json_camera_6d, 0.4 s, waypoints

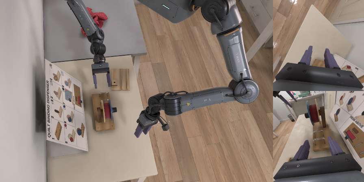R -189 -30 1397, 13 99 -6, -98 12 -16, 63. L 23 201 1211, -34 72 60, -74 18 -64, 42. Base. Camera 1299, 9 -49 -87
{"right": {"position": [-0.189, -0.030, 1.397], "rotation": [0.156, -0.077, -0.985, -0.979, 0.120, -0.165], "gripper": 0.063}, "left": {"position": [0.023, 0.201, 1.211], "rotation": [0.575, 0.665, -0.477, -0.745, 0.184, -0.641], "gripper": 0.042}, "base": [0.000, 0.000, 0.000]}

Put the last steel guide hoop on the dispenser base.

{"right": {"position": [-0.191, -0.100, 1.360], "rotation": [0.158, -0.078, -0.984, -0.978, 0.128, -0.167], "gripper": 0.063}, "left": {"position": [0.023, 0.201, 1.212], "rotation": [0.575, 0.665, -0.477, -0.745, 0.184, -0.641], "gripper": 0.042}, "base": [0.000, 0.000, 0.000]}
